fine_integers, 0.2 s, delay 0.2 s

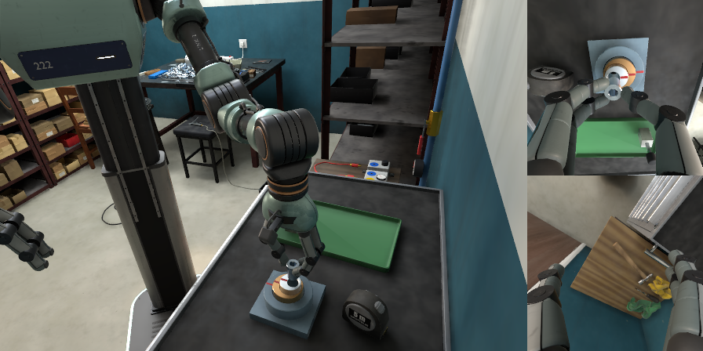R 642 -55 259, 0 0 -100, 0 100 0, 126, tips 0 -75 146, 12 74 147, -12 74 147. L 613 353 111, -1 0 -100, -70 -71 0, 13, tips 0 15 145, 12 -15 146, -12 -14 146. Base. Camera 1017 240 538, -84 16 -51, 23 97 -8
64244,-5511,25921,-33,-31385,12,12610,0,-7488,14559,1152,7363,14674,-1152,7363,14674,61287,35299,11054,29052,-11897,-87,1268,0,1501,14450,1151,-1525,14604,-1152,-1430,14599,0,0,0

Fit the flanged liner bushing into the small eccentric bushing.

64148,-5381,25976,-25,-31399,5,12610,0,-7487,14560,1151,7360,14675,-1151,7360,14675,61443,35120,10967,29060,-11891,-12,0,0,126,13859,1152,-349,14126,-1151,-373,14203,2,-5,0
